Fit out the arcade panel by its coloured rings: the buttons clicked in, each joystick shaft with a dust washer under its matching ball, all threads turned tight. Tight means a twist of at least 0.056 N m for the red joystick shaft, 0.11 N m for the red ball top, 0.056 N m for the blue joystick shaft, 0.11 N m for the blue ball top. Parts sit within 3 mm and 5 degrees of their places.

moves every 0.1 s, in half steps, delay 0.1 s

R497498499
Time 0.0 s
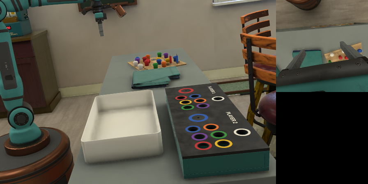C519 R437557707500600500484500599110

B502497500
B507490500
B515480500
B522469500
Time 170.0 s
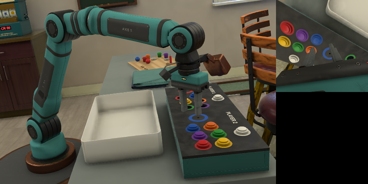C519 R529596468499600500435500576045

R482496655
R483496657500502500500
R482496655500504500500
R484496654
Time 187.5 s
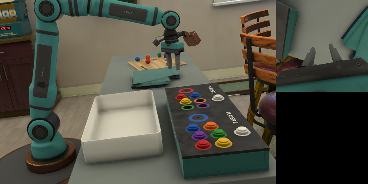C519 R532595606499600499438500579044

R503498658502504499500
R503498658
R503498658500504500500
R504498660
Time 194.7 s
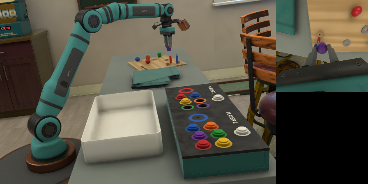C519 R538594735500600500451500587033

R502496346
R502496346
R503496343
R503496343
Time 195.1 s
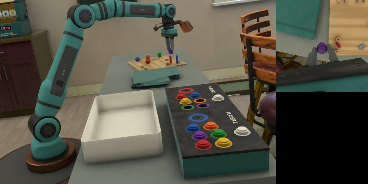C519 R539593711500600500451500587033

R501496344
R501496344
R502498346
R503496343
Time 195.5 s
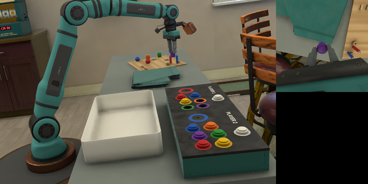C519 R540594687500600500451500587033

R503496343
R501496344
R502498346
R502496346
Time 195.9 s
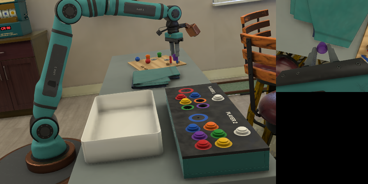C519 R541593663499600500451500587033

R502498346
R502496346
R501496344
R502496346
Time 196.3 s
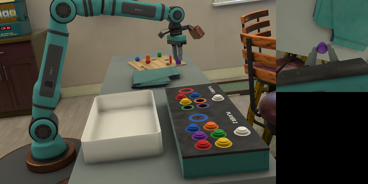C519 R541593639500600500451500587033

R502498346
R502498346
R502498346
R502496346
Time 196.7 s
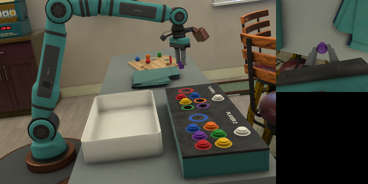C519 R542593615500600500451500587033

R502496346
R500498347
R500498347
R500498347
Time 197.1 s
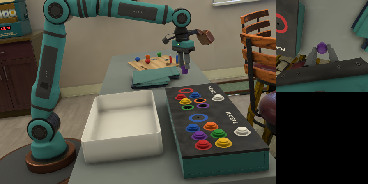C519 R543593591500600500451499587033

R502498346
R503498347
R503496347
R501496349
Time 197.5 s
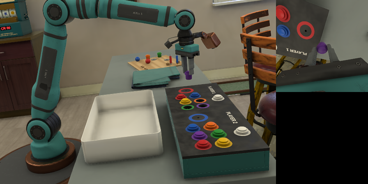C519 R544593567500600500451499587033

R500496347
R500498347
R502496346
R501496349
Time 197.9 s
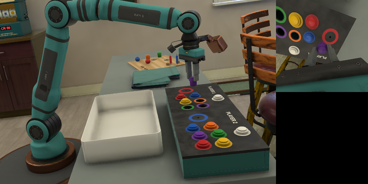C519 R545593546500600500451499587033

R501500349
R501504351
R500516369
R501528399
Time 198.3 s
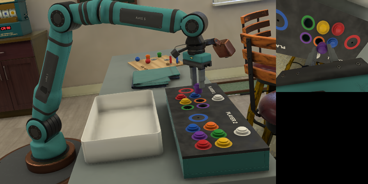C519 R546594519500600500451499587033

R499530436
R498522468
hold
hold
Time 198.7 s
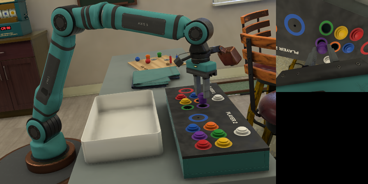C519 R546598506500600500451500587033

hold
R499496503
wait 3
R498496504
R497496507
hold
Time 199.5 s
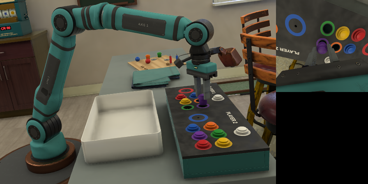C519 R546599506500600500451500587033

hold
hold
hold
R498502501
R498506501
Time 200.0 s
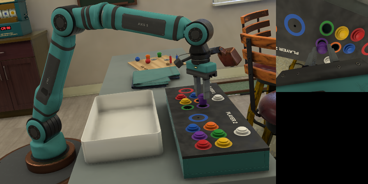C519 R546599506500600500451500587033

R498512501
R498518501
R497528502
R498538501
